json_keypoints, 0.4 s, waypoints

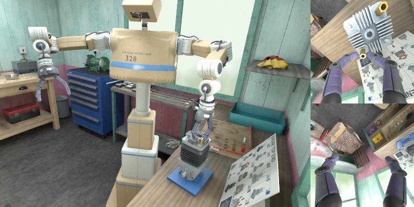R 405 -373 1213, 30 33 -89, -36 91 22, 120, tips 0 -68 146, 0 68 147. L 476 340 1103, 0 0 -100, -54 84 0, 21, tips 0 19 146, 0 -19 146. Base. Camera 1174 189 1519, -93 -8 -36, -11 99 6
{"right": {"points": [368.3, -412.8, 1319.7, 429.6, -436.0, 1197.3, 380.0, -309.2, 1228.0], "thumb": [0.0, -68.4, 145.9], "index": [0.0, 67.7, 146.9]}, "left": {"points": [475.5, 340.1, 1222.8, 464.9, 357.1, 1102.7, 487.1, 322.7, 1102.9], "thumb": [0.0, 19.0, 145.7], "index": [0.0, -18.6, 146.2]}, "base": [0.0, 0.0, 0.000]}

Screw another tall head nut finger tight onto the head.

{"right": {"points": [367.8, -412.2, 1318.6, 429.7, -436.3, 1196.7, 379.9, -309.4, 1226.1], "index": [0.0, 67.4, 147.0]}, "left": {"points": [475.5, 341.2, 1221.3, 455.5, 344.3, 1101.4, 495.3, 339.0, 1101.3], "thumb": [0.0, 18.5, 145.7], "index": [0.0, -17.9, 146.1]}, "base": [-0.2, 0.6, -0.001]}
